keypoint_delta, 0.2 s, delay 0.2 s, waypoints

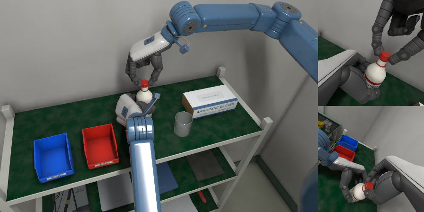R -27 571 708, -1 100 0, -100 -1 -1, 21, tips 21 43 176, 33 84 178, 9 87 178, -15 61 79, -31 59 72. L -27 693 710, 42 59 69, 85 1 -53, 58, tips 21 -26 177, 29 -104 178, 6 -106 178, -18 -100 172, -39 -102 155. Camera 763, 4 70 71, 100 -5 0

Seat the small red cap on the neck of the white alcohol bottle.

R501514500485500501513500501t503528491i498487496m499486494r500501500l501500500 L500500501487500506511501490t501470493i500517497m500510497r500503499l500500500
